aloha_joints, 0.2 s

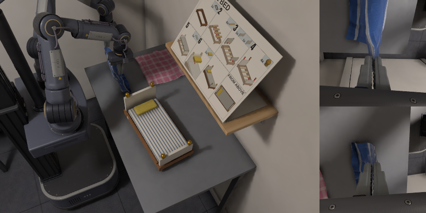R joints -75 49 -63 102 27 69 94, 376 -25 936, -12 0 -99, -99 -1 12, 2. L joints 43 35 72 111 -47 82 -41, 375 188 937, -12 -1 -99, -99 0 12, 3. Torso joints 461. Base. Camera 138 -1022 2019, 25 54 -81, 91 -40 1
[0.749, 0.615, 1.255, 1.930, -0.820, 1.431, -0.716, 0.02, -1.307, 0.854, -1.107, 1.773, 0.474, 1.206, 1.638, 0.02, 0.461, 0.000, 0.000, 0.000]

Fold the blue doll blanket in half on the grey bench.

[0.750, 0.637, 1.225, 1.977, -0.809, 1.421, -0.696, 0.04, -1.292, 0.863, -1.072, 1.820, 0.496, 1.199, 1.625, 0.00, 0.461, 0.000, 0.000, 0.000]
